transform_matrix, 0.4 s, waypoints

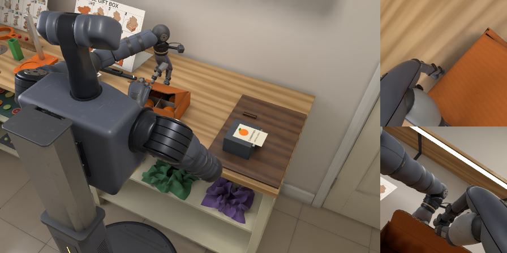R 407 83 1003, 89 21 -41, 40 10 91, 0, tips 15 39 125, 23 48 125, 6 50 125, -10 41 61, -21 40 55. L 575 110 895, -63 9 -77, -77 11 63, 96, tips 15 10 122, 24 -106 124, 6 -106 126, -10 -40 66, -22 -39 60. Base. Camera -452 -531 1815, 65 31 -70, 45 -89 2
right matrix: -0.236 0.396 0.887 0.407 0.972 0.100 0.214 0.083 -0.004 0.913 -0.408 1.003; gripper: 0.000; thumb: 0.015 0.039 0.125; index: 0.023 0.048 0.125; middle: 0.006 0.050 0.125; ring: -0.010 0.041 0.061; little: -0.021 0.040 0.055
left matrix: -0.142 -0.765 -0.628 0.575 -0.990 0.108 0.093 0.110 -0.003 0.635 -0.773 0.895; gripper: 0.096; thumb: 0.015 0.010 0.122; index: 0.024 -0.106 0.124; middle: 0.006 -0.106 0.126; ring: -0.010 -0.040 0.066; little: -0.022 -0.039 0.060
base: 0.000 0.000 0.000

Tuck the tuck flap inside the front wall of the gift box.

right matrix: -0.242 0.324 0.914 0.415 0.970 0.082 0.228 0.083 -0.001 0.942 -0.335 0.974; thumb: 0.016 0.047 0.122; index: 0.023 0.044 0.123; middle: 0.005 0.045 0.124
left matrix: -0.142 -0.767 -0.625 0.574 -0.990 0.107 0.093 0.110 -0.004 0.632 -0.775 0.894; thumb: 0.016 0.008 0.123; index: 0.024 -0.105 0.125; ring: -0.010 -0.041 0.065; little: -0.021 -0.039 0.059
